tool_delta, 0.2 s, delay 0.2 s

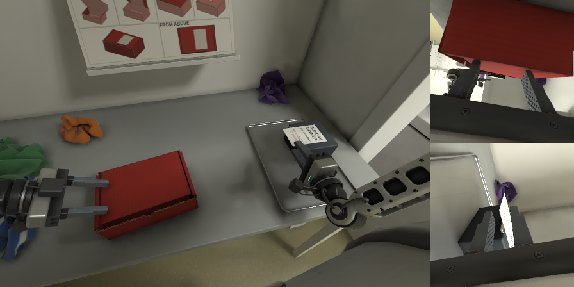R 244 435 361, -18 12 98, -2 -99 12, 24. L -272 426 206, 78 56 27, -32 -2 95, 60. Base. Head -20 49. Camera 1359, 0 75 66, 100 0 0

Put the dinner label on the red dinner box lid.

R500499525500500500499 L506498503501502498501 B500500500
